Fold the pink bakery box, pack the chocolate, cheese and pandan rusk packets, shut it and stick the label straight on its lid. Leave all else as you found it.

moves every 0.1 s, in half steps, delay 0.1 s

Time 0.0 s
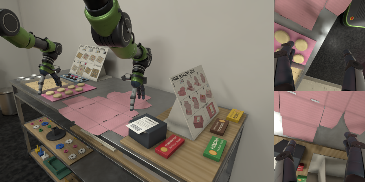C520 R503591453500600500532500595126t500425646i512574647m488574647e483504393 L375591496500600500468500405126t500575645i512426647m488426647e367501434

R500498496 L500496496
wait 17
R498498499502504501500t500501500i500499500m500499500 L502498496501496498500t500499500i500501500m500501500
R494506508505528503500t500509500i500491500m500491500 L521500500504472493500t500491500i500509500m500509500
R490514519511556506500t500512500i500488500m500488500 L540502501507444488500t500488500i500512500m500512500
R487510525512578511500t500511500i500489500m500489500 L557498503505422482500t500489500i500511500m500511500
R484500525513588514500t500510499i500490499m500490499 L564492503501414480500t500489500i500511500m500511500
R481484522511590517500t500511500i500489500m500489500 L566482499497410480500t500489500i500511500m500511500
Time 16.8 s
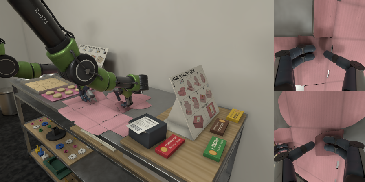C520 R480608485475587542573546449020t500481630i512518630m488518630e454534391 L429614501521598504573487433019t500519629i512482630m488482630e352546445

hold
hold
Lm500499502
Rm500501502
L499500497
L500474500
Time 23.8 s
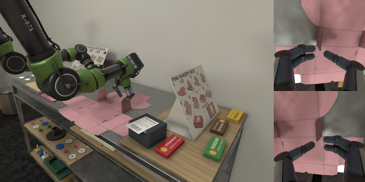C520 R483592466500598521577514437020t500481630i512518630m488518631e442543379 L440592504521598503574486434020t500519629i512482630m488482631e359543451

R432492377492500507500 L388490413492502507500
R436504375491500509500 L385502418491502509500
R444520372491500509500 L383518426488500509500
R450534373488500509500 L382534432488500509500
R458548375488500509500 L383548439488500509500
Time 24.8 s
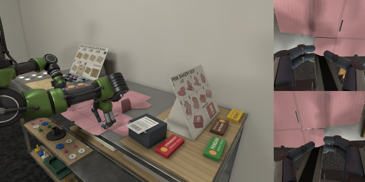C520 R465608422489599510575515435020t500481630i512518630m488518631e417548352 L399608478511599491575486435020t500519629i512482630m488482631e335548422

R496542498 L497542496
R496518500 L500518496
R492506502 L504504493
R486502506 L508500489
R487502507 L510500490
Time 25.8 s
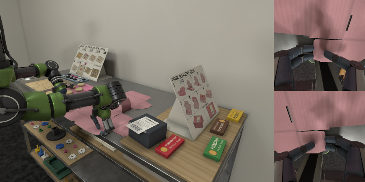C520 R463614423490599509575514435023t500481630i512521632m488521632e417548351 L400614477511599491575486435023t500519629i512479632m488479632e334548421

R483446511i500496499m500496499 L515448485
R477446517i500494498m500494498 L518448480i500506498m500506498
R473452522 L525452475m500507497
R466458525i500493497m500493497 L529458470i500507497m500507497
R461464531i500492498m500492498 L537466465m500507497
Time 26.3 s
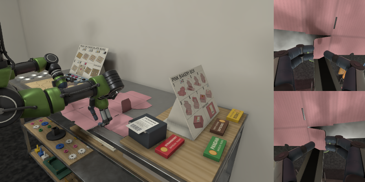C520 R460604425490599509575513435023t500481630i512521631m488521631e416548350 L403603474511599492575487435022t500519629i512480631m488479631e333547421

R455472537i500493498m500493498 L541472461i500506498m500507498
R451482540i500494499 L545482458i500504500m500505500
R451490540 L542488459m500502501
R464494528i500500502m500500502 L532494470i500499502m500500502
Ri500502503m500502503 Li500497503m500498503
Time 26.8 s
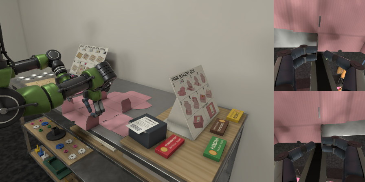C520 R452598432490599509575513435014t500481630i512512627m488512627e416548349 L411598467510599492575487435015t500519629i512487628m488487628e332547421

Ri500504504m500504504 Li500496503m500497503
R496500500i500504503m500504503 Li500495503m500496503
Ri500505503m500505503 Li500495503m500496503
Ri500505503m500506503 Li500495503m500496503
Ri500506503m500506503 Li500495502m500496502
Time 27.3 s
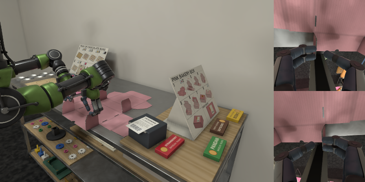C520 R450598434490599509575514435017t500481630i512515630m488515629e416548349 L413598465511599491575486435017t500519629i512485630m488485630e332547422

Rm500506503 Li500494502m500495502
R504500493i500505503 L499498506
R517490482i500505503m500505503 L499486522504500497500m500496503
R533486468 L503476545509500491500i500496502
R550498454 L514480571517500486500i500499501
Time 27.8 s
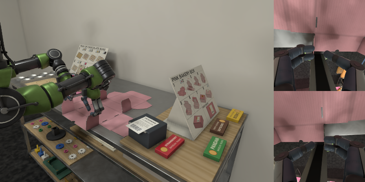C520 R451597432490599509575514435022t500481630i512520632m488520632e416548349 L413597467511599492575486435022t500519629i512480631m488480632e332547422

R557520449i500499499m500499499 L520500586518500483500i500502499m500502499
R550552454i500497498m500497498 L520532586517500484500i500503499m500502498
R536562467 L514562571515500490500m500502498
R518548483 L506588553
R506524492 L500596534
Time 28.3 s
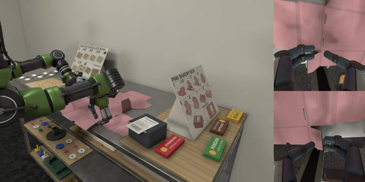C520 R461604424489599510575515435021t500481630i512519631m488519631e416548350 L417601483521598503573486434021t500519629i512481631m488481631e337548426

L498582517
R492502502502500501500 L497556505501500498500
R478504515504500505500 L499530502
R461502531509500512500 L498512499
R450490543517500518500
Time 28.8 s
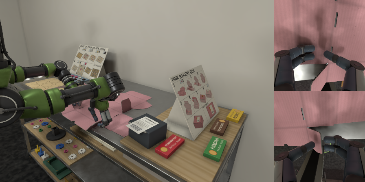C520 R460606425488599511575516435020t500481630i512518631m488518631e416548350 L417614487522598504573486433020t500519629i512482631m488482630e339548429

R442482548523500526500 L499502497m500500501
R439482551527500530500
R436494552526500532500
R439514551523500526500
R447534544517500518500 Lm500499502
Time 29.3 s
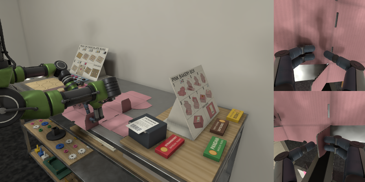C520 R448604436470592525570539440021t500481630i512519631m488519631e416548350 L417614487522598504573487433020t500519629i512482631m488482630e339548429

R461550531510500510500
R474552518t500501499i500498499
R486538509 Lm500499502
Ri500499500 Lm500499503
hold
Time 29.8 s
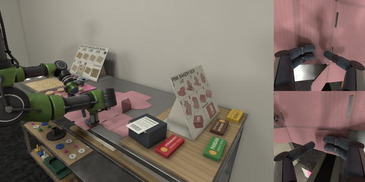C520 R441611441465589530567546442020t500481629i512517630m488518630e418548351 L417614487522598504573487433020t500519629i512482631m488482630e339548429

hold
hold
L495466497
Ri500501502m500501502 L489430494
L475408482496500503500m500500499
Ri500502502 L459412467491500509500
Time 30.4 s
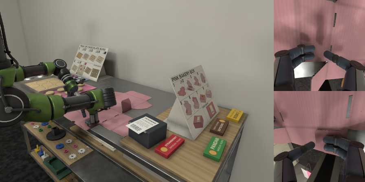C520 R441611441466589530567545442019t500481629i512517630m488517630e418548351 L416610486522598504573486433021t500519629i512482631m488481632e339548428

L441438445483500514500
L432466436479500518500
L435512447480500516500
Ri500502502 L453546466485500510500
Rm500502502 L485554474487500502500
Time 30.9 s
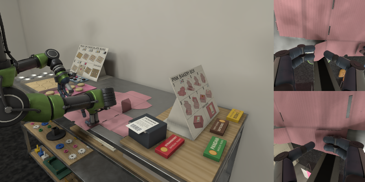C520 R441611441466589530567545442019t500481629i512517630m488517630e418548351 L405599477514599495574486435020t500519629i512482631m488482631e334548422

L516538470488500493500
L541508461483500484500
Ri500502501 L552488453479500475500
L560482448475500471500
L561490446474500468500
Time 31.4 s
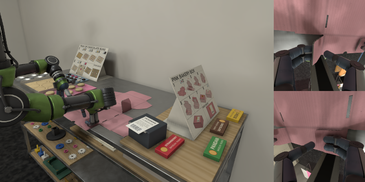C520 R441611441466589530567545442020t500481629i512518631m488518631e418548351 L408605470519597484573476437020t500519629i512482631m488481631e333547421

L560510448477500472500
L555530452482500479500
Ri500502501m500501501 L542548464489500487500i500501499
L528554477m500501499
L513542489
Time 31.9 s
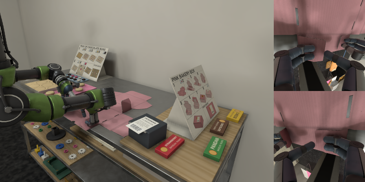C520 R441611441466589530568545442020t500481629i512518631m488518631e418548351 L420607459534589470567455442021t500519630i512481631m488481631e333548423

L505524496m500501500
hold
Li500499501
hold
hold
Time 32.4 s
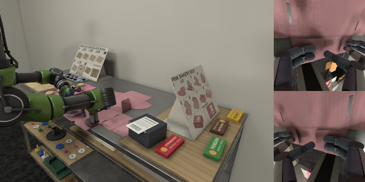C520 R441611441466589530568545442020t500481629i512518631m488518631e418548351 L422611458535589470567454442019t500519629i512483630m488483630e334548424

R502482496499500502500 Li500498502
R507454490496500498500 Lm500500502
R519440481489500487500i500502500 Lm500499502
R531440471481500476500i500500499m500499499
R539442466474500468500i500499499
R542436473471500466500 Li500497502
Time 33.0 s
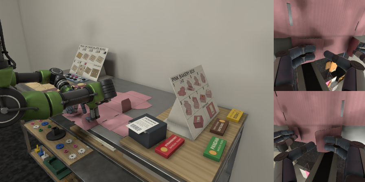C520 R444604439471592525570538440021t500481629i512520631m488519632e416548349 L422611458535589471567454442019t500519629i512483630m488483630e334548423

R538436509476502464500
R531442553485502465500
R521458595496502466500
R513474620504502468500
R508494629507502470500 Li500497501m500499502
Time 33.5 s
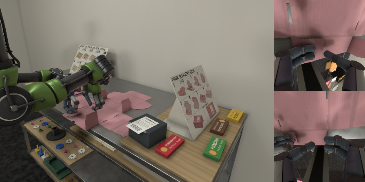C520 R451593442495599512575511435020t500481629i512519631m488518631e420548353 L422611458535589471567454442020t500519629i512483631m488483631e334548423

R504514623509502471500
R504550590
R502586551505500487500
R500606521 Lm500498501
R500608504 Li500496501
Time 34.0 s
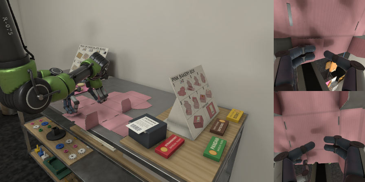C520 R453598464513598515576500435020t500481629i512519631m488518631e426547365 L422611458535589470567454442019t500519629i512483631m488483631e334548423

R501588498
R499564497502500501500 L499504497
R501538498 L496482500500500500500
R499518497 L491456504503500504500m500499501
L481442515511500513500
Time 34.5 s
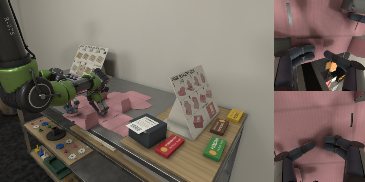C520 R453615465514598516576500435020t500481629i512519631m488518630e426547366 L422611458534589471567455442021t500519629i512481631m488482631e334548423

Rm500501501 L470444522518500521500i500502500
L464462524529498522500i500502499m500500499
Rt500500501 L464480521535498519500i500502499m500501499
Rm500501502 L467496514541496513500
Rm500502502 L471504507543496505500
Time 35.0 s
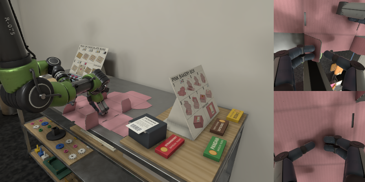C520 R454615465514598516576500435020t500481629i512519631m488517630e426547366 L416602462524596484572471437021t500519629i512481631m488481631e331547420

Rt500499501 L474510502546494500500i500501500
L475512500546494495500
Rm500502502 L475512500547494493500
L477512501544496494500
L484508500531498496500
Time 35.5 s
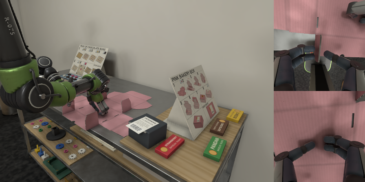C520 R453615465514598516576500435020t500481629i512519631m488517630e426547366 L411604464523596515575492434020t500519629i512482631m488482631e319544412

Rm500502503
L496500498507500499500
hold
Rm500503503
Rt500498501
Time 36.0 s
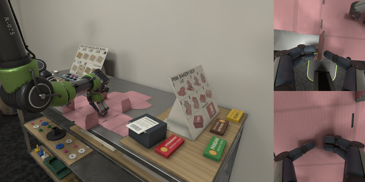C520 R454615465514598516576500435020t500481630i512519631m488517630e426547366 L409605465524593528575500434020t500519629i512482631m488482631e313542410

hold
hold
Rm500504503 L499498502
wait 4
R497512496t500499500
R497516496m500505503
R497520496
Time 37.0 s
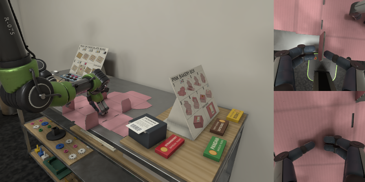C520 R453615465514598516576500435020t500481629i512519631m488518630e426547366 L409605465524593528575500434020t500519629i512482631m488482631e313542410

R498520495
R498520495
Rm500504503
R498520495t500501500i500498499m500500502
Rt500504499i500496498m500498501
Rt500506498i500494498m500496500
Rt500506498i500495498m500495500
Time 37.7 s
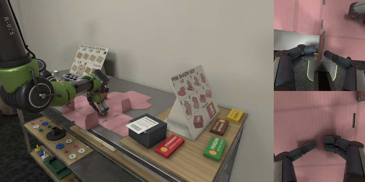C520 R453615466514598516576500435017t500483627i512516630m488518628e426547367 L408605465524593528575500434020t500519629i512482631m488482631e313542410

R498518495i500497499
Rt500500501i500501500m500497503 L500500500
Rt500497503i500502501m500499504 Lt500495500i500505500m500505500
R496518495t500496503i500503501
R496520495i500503501m500500504 Lt500495500i500505500m500505500
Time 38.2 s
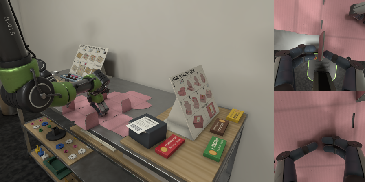C520 R454616465514598516576500435011t500487626i512514629m488516626e426547367 L409605465524593528575500434016t500517629i512484631m488484631e313542410

Rt500495503 Lt500495500i500505500m500505500
R495522497i500502501m500501504 Lt500495500i500505500m500505500
Lt500495500i500505500m500505500
Rt500495504 Lt500495500i500505500m500506500
Lt500495500i500505500m500506500
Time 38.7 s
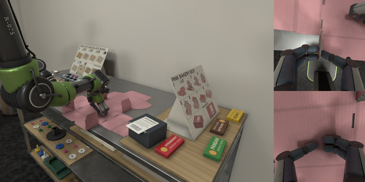C520 R454616465514598516576500435012t500487625i512517630m488516626e426547367 L409605465524593528575500434002t500510630i512491631m488491631e313542410

Rt500494504 Lt500498498i500502498m500502498
Lt500495495i500503496m500504496
Lt500493493i500505495m500505495
Lt500493495i500505497
Lt500493496i500506498m500506497
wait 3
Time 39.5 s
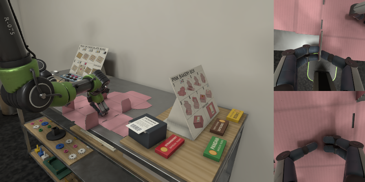C520 R454616465514598516576500435012t500487625i512517630m488516626e426547367 L409605465524593528575500434000t500508629i512493630m488492630e313542410

hold
L501500503
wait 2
L513488518496500503500
L524476536492500507500
L537468549488500509500
L546472559487500511500
L551482561485500510500
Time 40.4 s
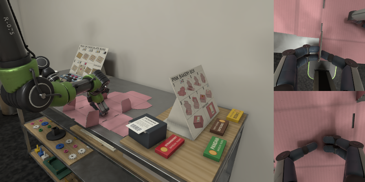C520 R454616466514598516576500435013t500487625i512517630m488516626e426547367 L411602468522594525575500434000t500508629i512493631m488492630e319544413

L554492561487500511500
L552506560486500513500
R495524493 L552518560486500513500
L548532555483500514500i500506496
L543540550483498514500
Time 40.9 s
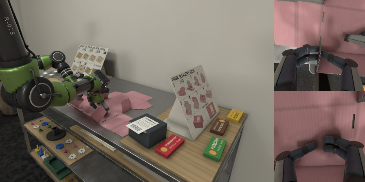C520 R454616466514598516576500435013t500486625i512517630m488516626e426547367 L420601480514598516575500434000t500508628i512493631m488492630e335548426

L529532534487498511500
hold
L507508508t500494497i500507495
hold
R495522493 L503502504501500498500
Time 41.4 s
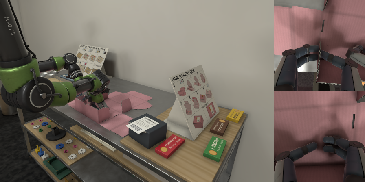C520 R454616466514598516576500435013t500486625i512517630m488515626e426547367 L426606486506599508576500434000t500508628i512493631m488492630e345548435

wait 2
L504500502t500497498i500504497m500503499
L504492502t500500499i500501500m500501500
L504460502t500502500i500499500m500499500
L506428506t500502500i500497500m500497500
L523414526501500498500t500503500i500495500m500496500
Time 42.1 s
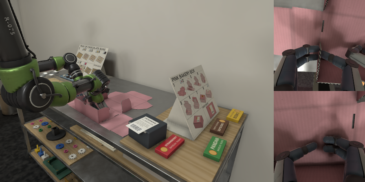C520 R454616466514598516576500435013t500486625i512517630m488515626e426547367 L426605486507599508576500434000t500509628i512492631m488492630e345548435

L543424550504500497500t500508500i500491500m500492500
L566448576506500494500t500511501i500489500m500490501
L581474594508500493500
L590490603509500491500i500495499m500495500
L590502603509500491500
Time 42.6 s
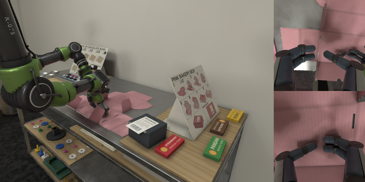C520 R454616466514598516576500435013t500486625i512517630m488515626e426547367 L435591496510599511575500434021t500520629i512481631m488482631e354546443

L574524585508500493500t500501500
L555548563m500499500
L532570538
L516578520
L507558508
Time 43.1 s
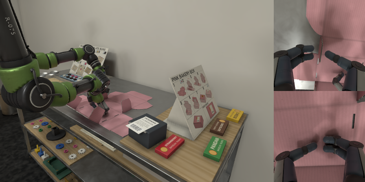C520 R454616466514598516576500435013t500486625i512517630m488515626e426547367 L450597513513598515575500434025t500522629i512479630m488479630e367540456

L503532504
hold
hold
hold
hold
hold
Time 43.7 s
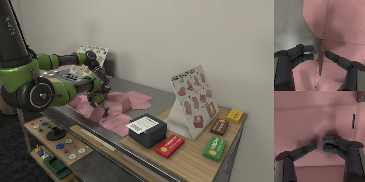C520 R454616466514598516576500435013t500486625i512517630m488515626e426547367 L451605514514598516575500434026t500522629i512479630m488479630e368539457

Lt500495500i500505500m500505500
hold
Lt500495500m500505500
Lt500495500i500505500m500505500
Lt500495500i500505500m500505500
Lt500495500i500505500m500505500
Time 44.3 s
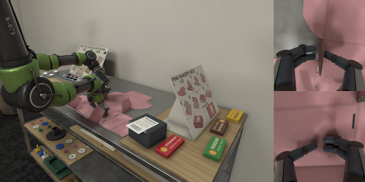C520 R454616466514598516576500435013t500486625i512517630m488515626e426547367 L451605514514598516575500434013t500515629i512485630m488485630e368539457

Lt500495500i500505500m500505500
Lt500495500i500505500m500505500
Lt500495500i500505500m500505500
Lt500495500i500505500m500505500
Lt500499499i500501499m500501499
Lt500496496i500503497m500503497
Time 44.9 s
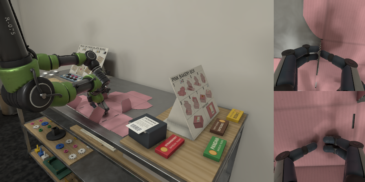C520 R454616466514598516576500435013t500486625i512517630m488515626e426547367 L451605514514598516575500434000t500508630i512492631m488492631e368539457

Lt500493494i500505496m500505496
Lt500492494
Lm500506497
Lt500493496
L497498496503500499500
L486488483508500493500i500505497
L474476468514500487500
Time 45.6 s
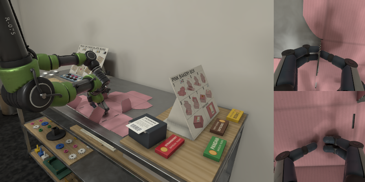C520 R454616466514598516576500435013t500486625i512517630m488515626e426547367 L451605514514598516575500434000t500508629i512492630m488492630e368539457

L461472454518500483500
L454476446521500482500
R497522494t500496503 L452484442522500480500
L450494441522500480500
L450508441522502480500
